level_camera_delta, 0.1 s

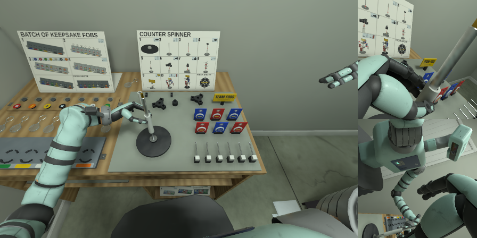R 352 201 271, -60 80 3, -60 -43 -68, 81, tips 13 -10 103, 18 89 104, 3 90 105. L -106 383 297, 90 31 -32, -33 -3 -95, 14, tips 13 -24 105, 20 -51 106, 5 -51 106. Base. Head -10 48. Camera 552, 1 79 61, 100 -1 0

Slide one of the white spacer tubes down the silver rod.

R500500500t500500500i500500500m500500500 L501537499500500500486t502489497i499507498m500503499 B500500500
